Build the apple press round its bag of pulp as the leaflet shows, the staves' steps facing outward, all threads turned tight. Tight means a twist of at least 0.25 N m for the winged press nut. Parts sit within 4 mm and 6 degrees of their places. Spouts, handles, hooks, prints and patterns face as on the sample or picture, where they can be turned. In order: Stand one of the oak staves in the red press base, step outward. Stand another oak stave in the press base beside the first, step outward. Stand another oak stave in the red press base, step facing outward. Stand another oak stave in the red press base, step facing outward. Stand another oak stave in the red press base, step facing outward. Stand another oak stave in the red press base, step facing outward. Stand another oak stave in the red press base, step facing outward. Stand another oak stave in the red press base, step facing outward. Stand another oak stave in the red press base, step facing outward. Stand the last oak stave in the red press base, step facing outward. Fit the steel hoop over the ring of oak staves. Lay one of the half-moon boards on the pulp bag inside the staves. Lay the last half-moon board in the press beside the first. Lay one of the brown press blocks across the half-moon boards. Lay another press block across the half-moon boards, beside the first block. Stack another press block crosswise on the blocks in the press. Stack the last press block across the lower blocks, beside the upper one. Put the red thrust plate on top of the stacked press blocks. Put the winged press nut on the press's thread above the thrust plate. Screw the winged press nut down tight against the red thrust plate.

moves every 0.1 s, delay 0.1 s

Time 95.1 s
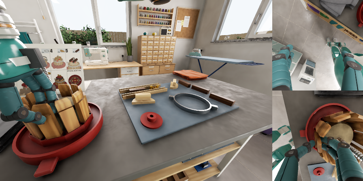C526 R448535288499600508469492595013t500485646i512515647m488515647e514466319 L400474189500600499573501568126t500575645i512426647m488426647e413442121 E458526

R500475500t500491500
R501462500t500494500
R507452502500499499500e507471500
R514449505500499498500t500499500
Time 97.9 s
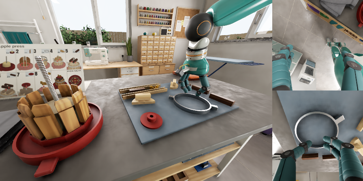C526 R563547337526596512458500591030t500476646i512523647m488523647e608452311 L400474189500600499573501568126t500575645i512426647m488426647e413442121 E458526

hold
Ri500501500
Rt500488502i500512502m500512502
Rt500461501i500539502m500537501
Rt500437490i500557494m500564490
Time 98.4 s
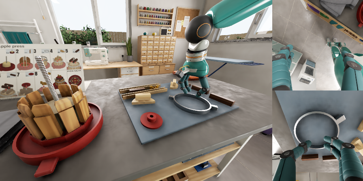C526 R563547337526596512458500591052t500464648i512534649m488534649e608452311 L400474189500600499573501568126t500575645i512426647m488426647e413442121 E458526

Rt500438481i500560486m500565482
Rt500456479i500548479m500545482
Rt500477485i500529483m500525485
Rt500489492
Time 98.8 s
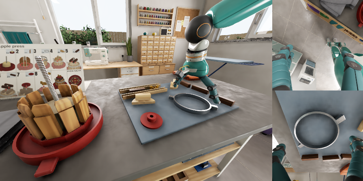C526 R563547337526596512458500591126t500407633i512596633m488597633e608452311 L400474189500600499573501568126t500575645i512426647m488426647e413442121 E458526

Rt500492494
Rt500494494
hold
R499503499t500507505i500494503m500495503
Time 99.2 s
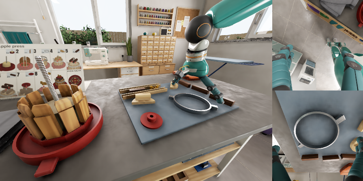C526 R563547337526596512458500591126t500399626i512600630m488602629e608452311 L400474189500600499573501568126t500575645i512426647m488426647e413442121 E458526

R499509499t500505504
R499516499t500505504i500494503m500494503
R500523499t500504503i500496502m500494503
R500524499t500504503m500495503
